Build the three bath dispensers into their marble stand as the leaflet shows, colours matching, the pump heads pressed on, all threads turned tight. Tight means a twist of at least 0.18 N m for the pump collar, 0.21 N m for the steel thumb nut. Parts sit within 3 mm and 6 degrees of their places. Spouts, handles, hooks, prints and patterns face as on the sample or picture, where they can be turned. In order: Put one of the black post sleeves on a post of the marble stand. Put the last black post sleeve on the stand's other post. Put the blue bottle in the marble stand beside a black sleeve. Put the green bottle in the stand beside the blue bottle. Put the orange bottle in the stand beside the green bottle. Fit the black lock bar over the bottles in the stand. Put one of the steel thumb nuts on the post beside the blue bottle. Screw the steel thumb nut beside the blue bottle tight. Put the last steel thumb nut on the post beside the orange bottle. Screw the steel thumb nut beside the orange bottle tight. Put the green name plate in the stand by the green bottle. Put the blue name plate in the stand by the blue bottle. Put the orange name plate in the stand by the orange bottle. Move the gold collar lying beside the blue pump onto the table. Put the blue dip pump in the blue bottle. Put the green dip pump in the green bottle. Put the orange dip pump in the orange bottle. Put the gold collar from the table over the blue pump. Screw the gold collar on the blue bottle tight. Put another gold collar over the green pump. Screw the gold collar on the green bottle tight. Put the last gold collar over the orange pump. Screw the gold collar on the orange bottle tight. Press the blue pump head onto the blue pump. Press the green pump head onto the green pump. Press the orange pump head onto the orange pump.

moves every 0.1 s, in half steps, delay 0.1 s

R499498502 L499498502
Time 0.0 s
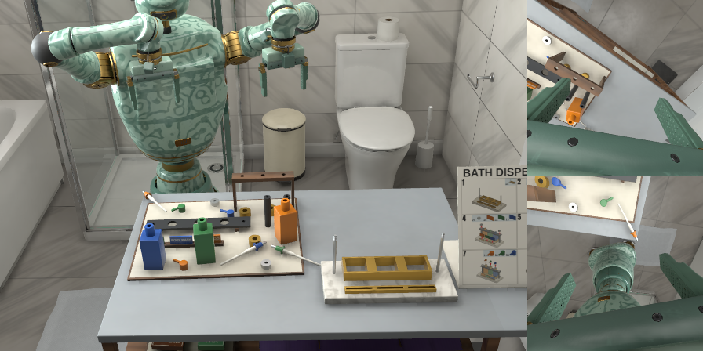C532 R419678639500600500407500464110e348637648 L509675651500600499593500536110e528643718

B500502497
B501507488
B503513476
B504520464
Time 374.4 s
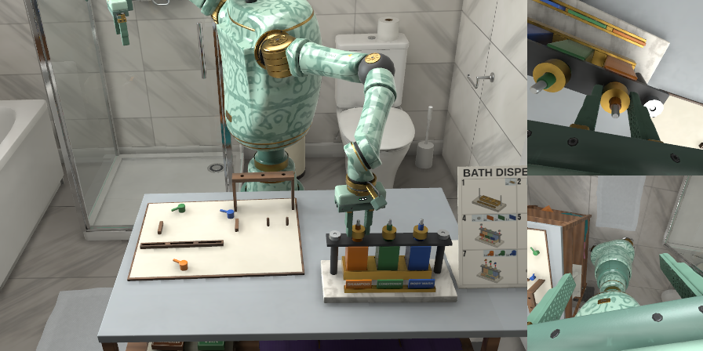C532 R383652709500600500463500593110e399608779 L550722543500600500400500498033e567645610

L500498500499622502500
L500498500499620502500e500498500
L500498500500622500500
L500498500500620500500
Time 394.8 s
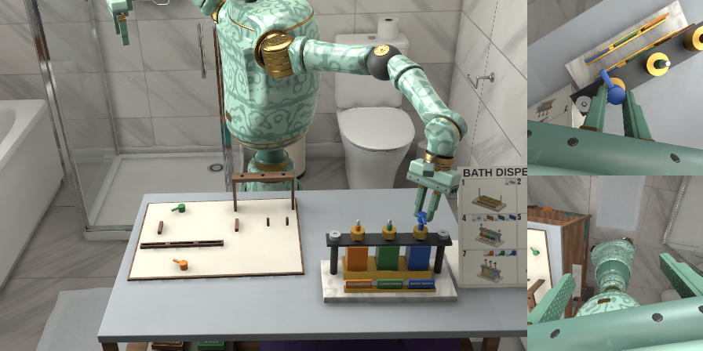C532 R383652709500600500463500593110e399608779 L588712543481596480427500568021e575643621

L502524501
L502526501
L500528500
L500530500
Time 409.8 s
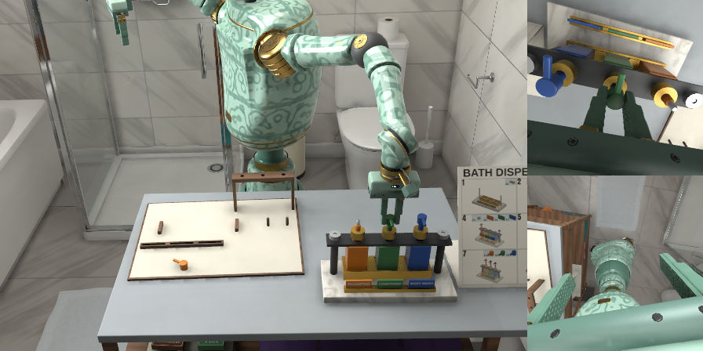C532 R383652709500600500463501593110e399608779 L569715543500600500400500501021e563631609

L500504500
L500498500502502501510
hold
L500498500500500500500
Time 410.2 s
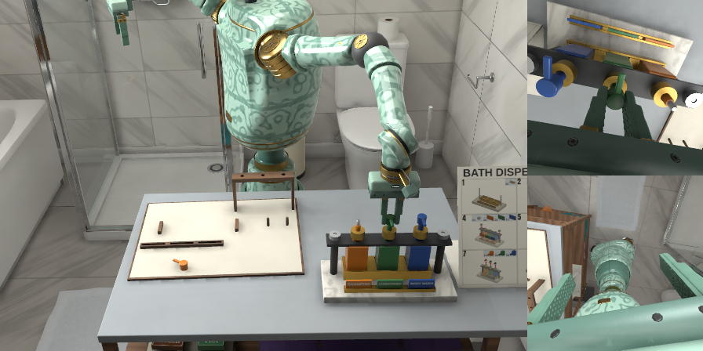C532 R383652709500600500463500593110e399608779 L569715543499600501400499502023e563631609

hold
L500496500
L502484501
L502468501
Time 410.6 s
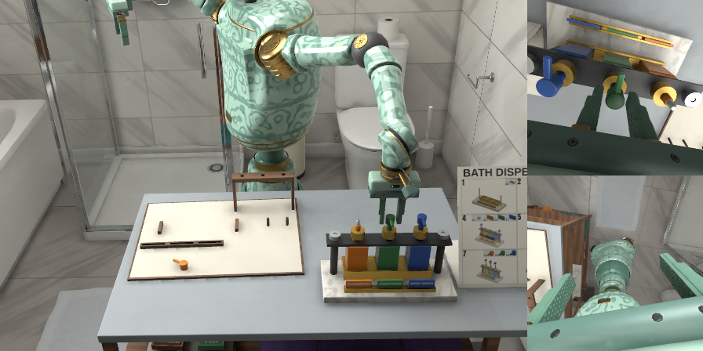C532 R383652709500600500463500593110e399608779 L569714543499600501400499502031e562630609

L499444502
L494422501500502500507
L479412502500512500500
L459418503500524500500
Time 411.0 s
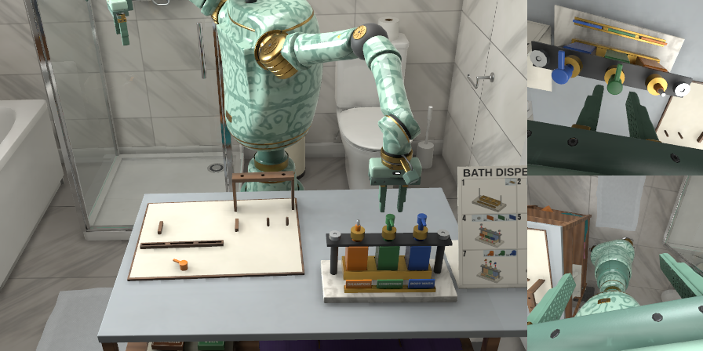C532 R383652709500600500463500593110e399608779 L568703543499600501400499503033e562624611

L432446506500534500500e492468511
L411480508502540501500
L400514510500544503500
L397534510500546503500
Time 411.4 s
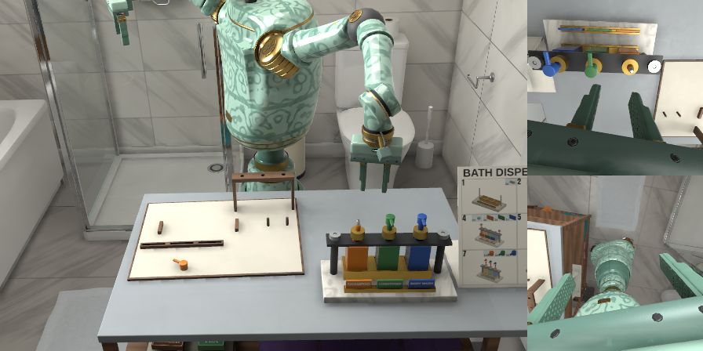C532 R383652709500600500463500593110e399608779 L555692544500600501403500525038e559617614

L397542510500548503500
L400544510500548500500
L400544510500546500500
L399544511500546503500
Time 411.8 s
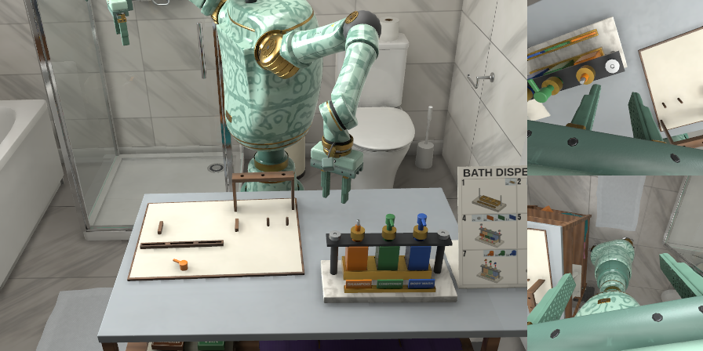C532 R383652709500600500463500593110e399608779 L534700547500600501418499557038e556618610

L400544510500546503500
L398546509499546502500e473538459
L400546510499546502500
L397544510499546502500
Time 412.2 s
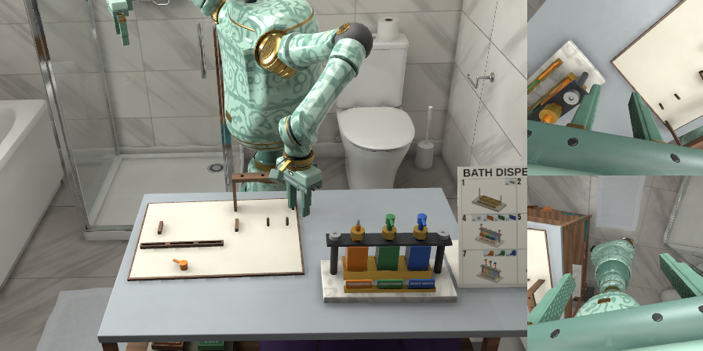C532 R383652709500600500463500593110e399608779 L512709549500600501442499581038e550624602

L401544511500546500500
L399544511502546501500
L400544510500546503500
L400546510499548502500
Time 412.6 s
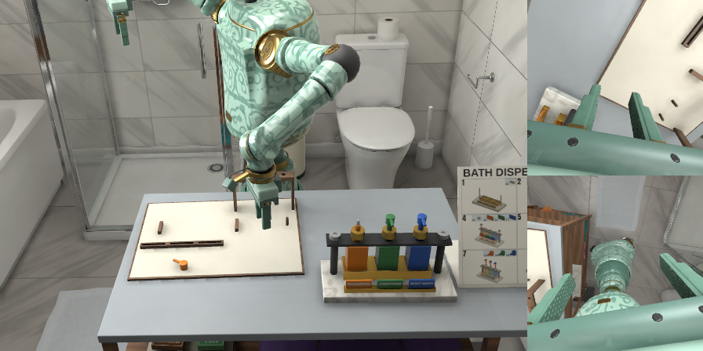C532 R383652709500600500463500593110e399608779 L490719551500600502472498596038e541634593

L400544510499546502500
L399544511499546502500
L400544510499546502500
L400544510499546502500
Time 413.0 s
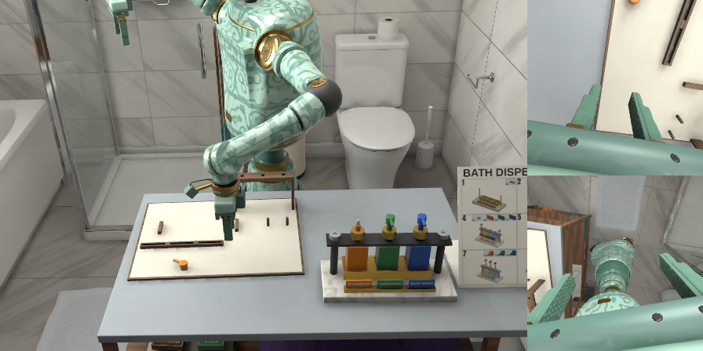C532 R383652709500600500463500593110e399608779 L469728553500600502507498600038e530654586

L403544509499544502500
L410544509498542499500
L428540508498534499500
L448534505499526502500
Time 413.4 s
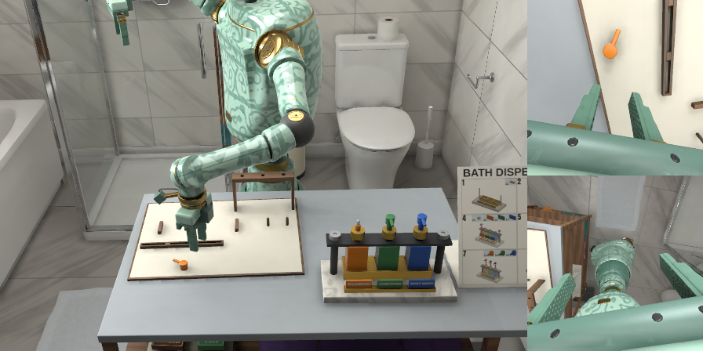C532 R383652709500600500463500593110e399608779 L448738555500600502538498592038e513673586

L467528501499516502500
L482522502499508502500
L492514501499504502500
hold
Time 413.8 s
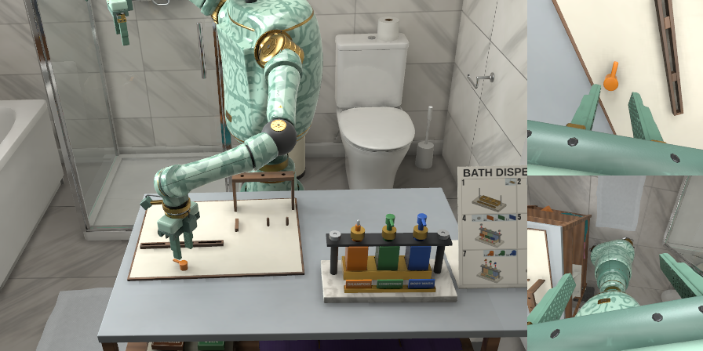C532 R383652709500600500463500593110e399608779 L440744556500600502550499586038e504678588

hold
L503498500
hold
hold
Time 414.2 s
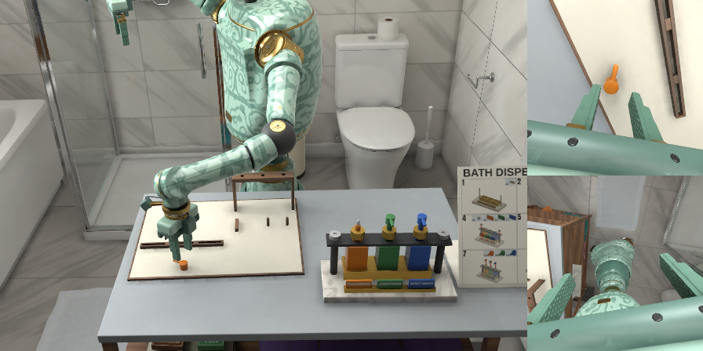C532 R383652709500600500463500593110e399608779 L440745556499600501551499586038e504679588

L502510497
L502524494498498499500
L500538493
L499544494498500499500
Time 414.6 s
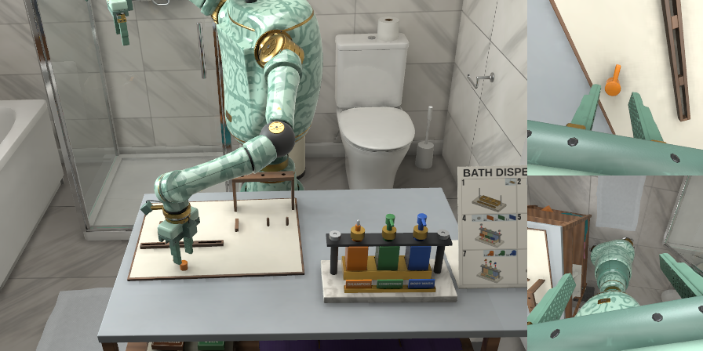C532 R383652709500600500463500593110e399608779 L440749555500600501551499586038e503680588

L501536498
L500522500
hold
L502502501
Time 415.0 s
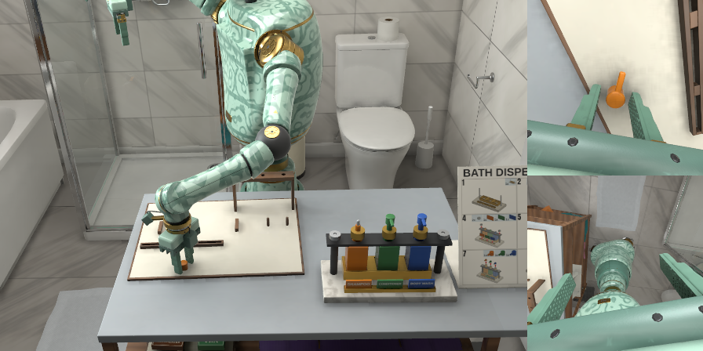C532 R383652709500600500463500593110e399608779 L439756555500600500551499586038e501683590

hold
L500498500500500500476
L500498500
hold
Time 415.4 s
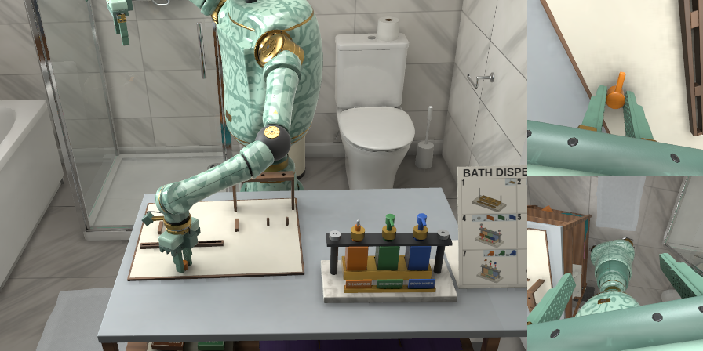C532 R383652709500600500463500593110e399608779 L440755555500600500551500586021e501683590

hold
L502490501
L502476501
L500468500500500500490
L500470500
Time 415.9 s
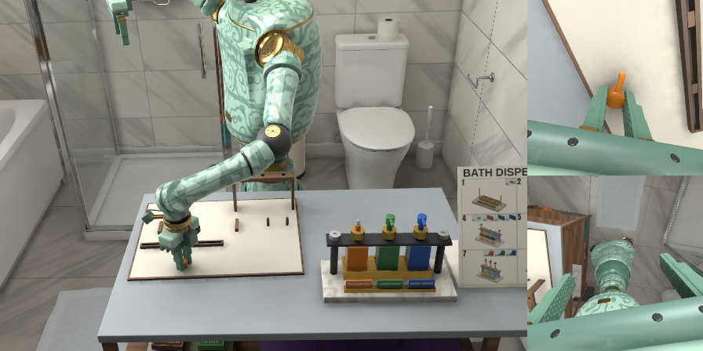C532 R383652709500600500463500593110e399608779 L440753555500600500551500586021e502682589

L500480500
L500490500
hold
hold
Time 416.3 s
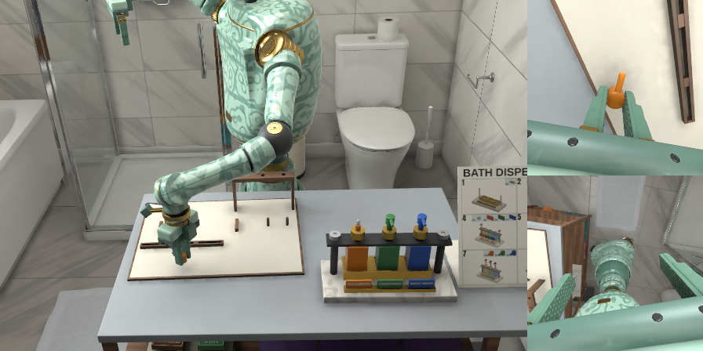C532 R383652709500600500463500593110e399608779 L440749555500600500551499586021e502680588

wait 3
L509488501500494500500
L520474499500488500500
L542462496500476500500
L563458494500464500500
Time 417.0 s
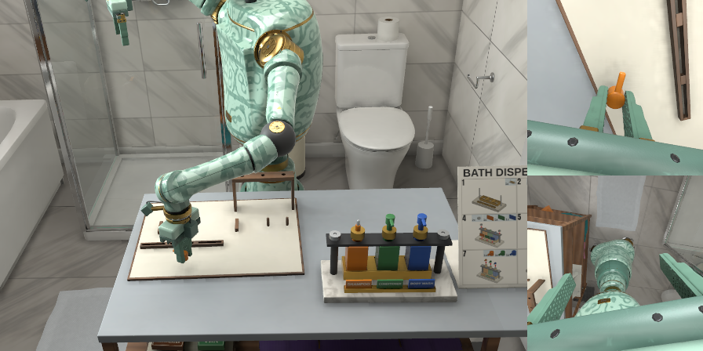C532 R383652709500600500463500593110e399608779 L441747555500600500547500588021e505679588

L583456493500454500500
L596456492500448500500
L601456493500444500500
L601456493502442501500
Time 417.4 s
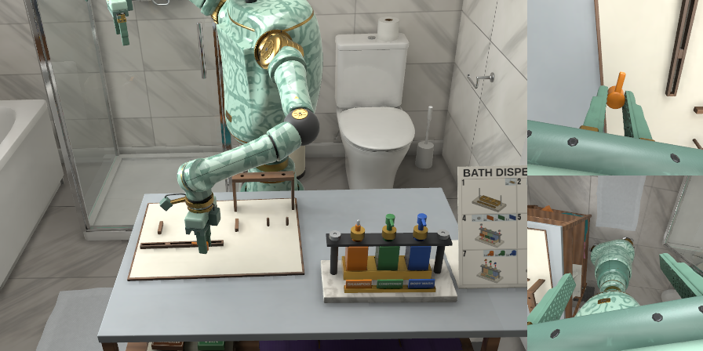C532 R383652709500600500463500593110e399608779 L458738553500600500517500598021e521668586

L599456492502444501500
L599456492501444498500e548386519
L600456490500444500500
L603456490500444500500
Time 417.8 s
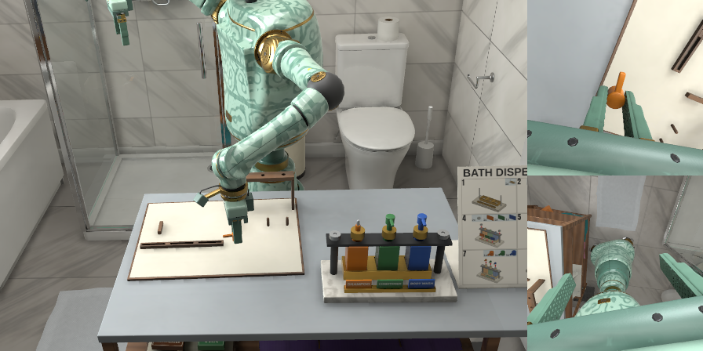C532 R383652709500600500463500593110e399608779 L479729551500600500476500597021e534645588

L605456491500444500500
L602456491500444500500
L602456491501444498500
L599458492501444498500
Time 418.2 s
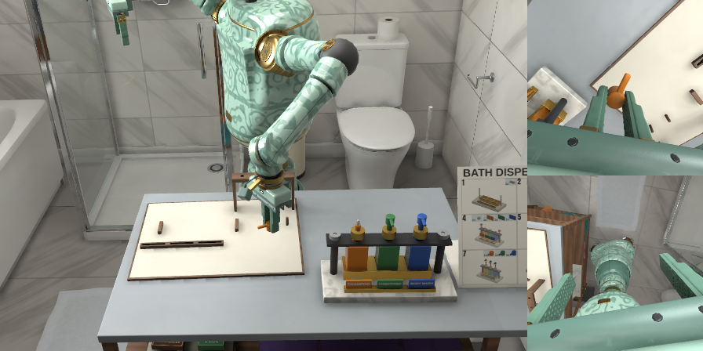C532 R383652709500600500463500593110e399608779 L500720549499600500439500579021e543628595

L599458492500444500500
L602458491500444500500
L599458492500446500500
L602460491501446498500e525484530
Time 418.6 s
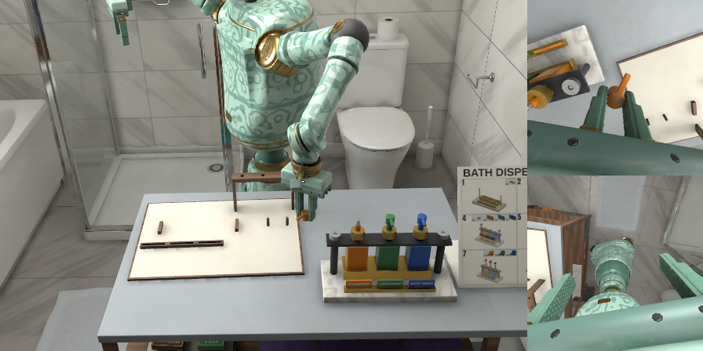C532 R383652709500600500463500593110e399608779 L522711547499600500412499547021e549619603

L599466492501448498500
L592480492500452500500
L573498493500466500500
L555516495501478498500
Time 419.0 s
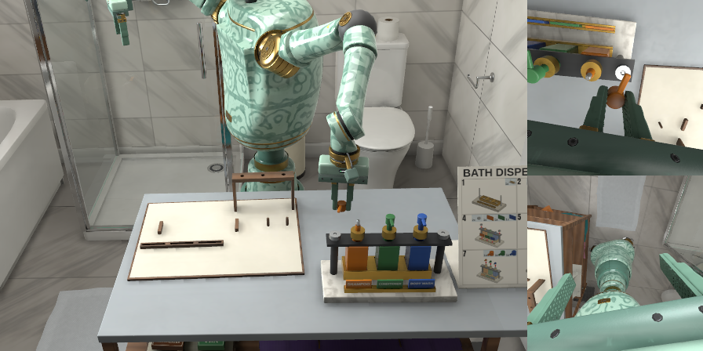C532 R383652709500600500463500593110e399608779 L542705545499600500401499511021e554617609

L531524498
L513522499498498499500
L504512501
hold
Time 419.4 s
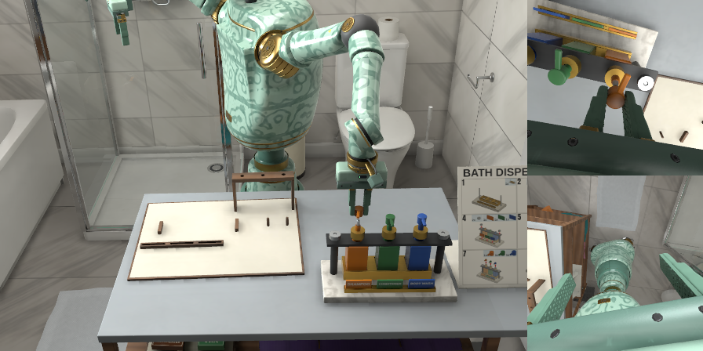C532 R383652709500600500463500593110e399608779 L550709544499600500400499501021e556619608

hold
hold
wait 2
L500498500500496500500
L500500497500490500500
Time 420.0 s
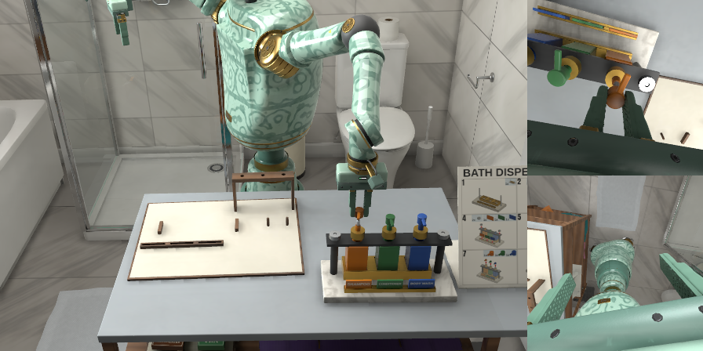C532 R383652709500600500463500593110e399608779 L550709544500600500400500501021e556620608

L500500497500486500500
L498500499500484500500
L498498499500484500500
L498498499500484500500
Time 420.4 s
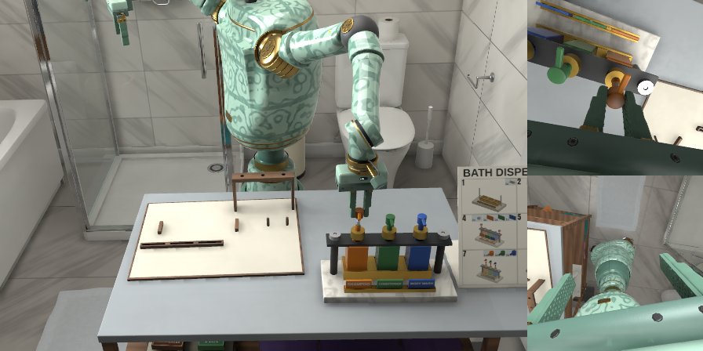C532 R383652709500600500463500593110e399608779 L550709544500600500400500492021e555619608

L500498500500488500500
L500500500500492500500
hold
hold
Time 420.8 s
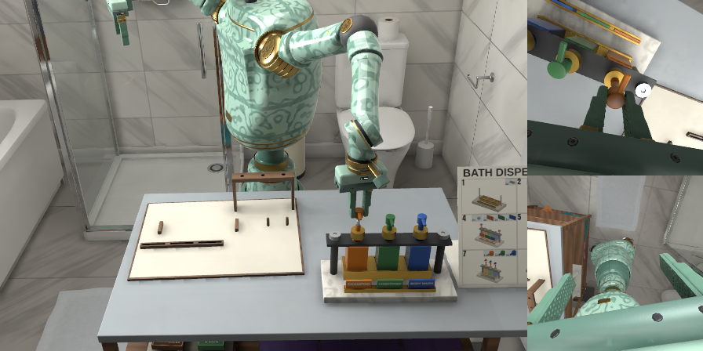C532 R383652709500600500463500593110e399608779 L550709544500600500402500483021e554619607

hold
L502502501
L502506501
L500510500503502500500
L500510500
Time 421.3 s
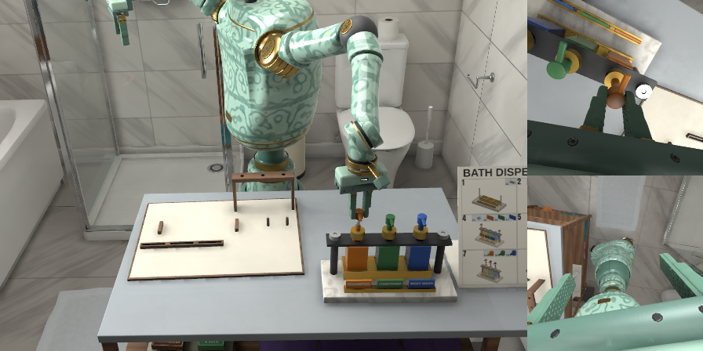C532 R383652709500600500463500593110e399608779 L550710544500600500402500482021e554620607

L500510500
L502508501
L502508501
L500508503
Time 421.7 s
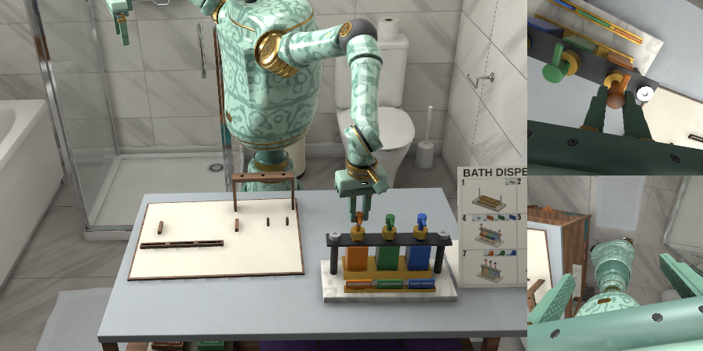C532 R383652709500600500463500593110e399608779 L550712544500600501401500483021e554621606

hold
L500500500
hold
hold
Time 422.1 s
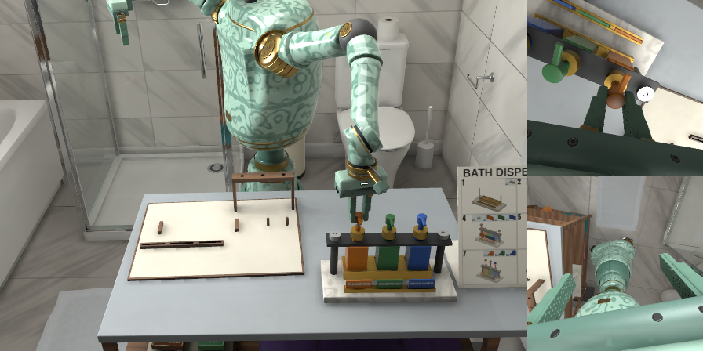C532 R383652709500600500463500593110e399608779 L550712544500600501401500483021e554621606

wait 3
L500506500
L500512500
L500518500
L500522500
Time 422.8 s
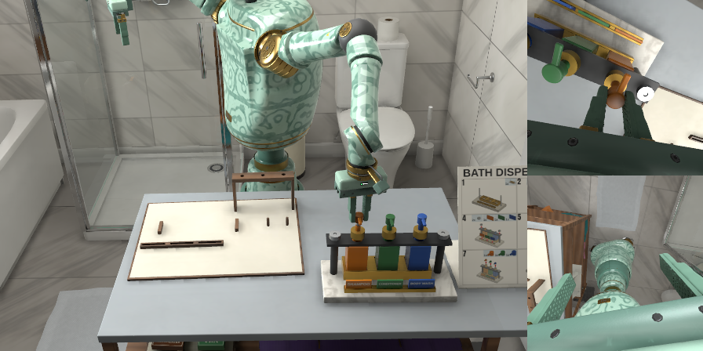C532 R383652709500600500463500593110e399608779 L550712544500600501401500483021e554621606

L502524501
L502530501
L500534500
L500536500
